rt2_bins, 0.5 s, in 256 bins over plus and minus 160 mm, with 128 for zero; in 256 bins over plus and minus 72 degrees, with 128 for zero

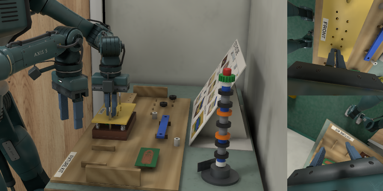R 347 -221 157, 0 0 -100, -70 71 0, 66. L 398 29 90, 0 0 -100, 100 -1 0, 7. Base. Camera 668 -1205 557, -13 94 -31, 99 14 1

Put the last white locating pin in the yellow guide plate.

0 128 128 128 128 128 128 103 127 131 134 127 128 128 218 128 128 128
